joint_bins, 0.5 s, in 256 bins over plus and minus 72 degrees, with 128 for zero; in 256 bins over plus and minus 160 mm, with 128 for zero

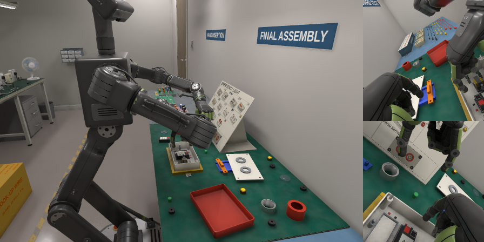R joints 62 14 -101 128 23 -108 109, 313 9 77, 0 0 -100, 100 -1 0, 44, tips 15 6 124, 15 87 125, 6 44 74, -10 40 65, -21 38 58. L joints 65 50 -82 101 119 -43 -53, 425 79 126, -8 -31 -95, -14 94 -30, 50, tips 15 -2 124, 16 -91 125, 6 -44 74, -10 -40 66, -22 -39 60. Torso joints 459. Base. Camera 140 -908 564, 17 91 -37, 98 -19 -1

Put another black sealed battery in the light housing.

128 128 128 127 128 129 128 118 128 128 128 128 128 128 128 128 128 128 128 129 128 128 128 128 127 128 127 128 128 128 134 128 128 128 128 128 128 128 128 128 128 128 128 128 128 128 128 61 124 128
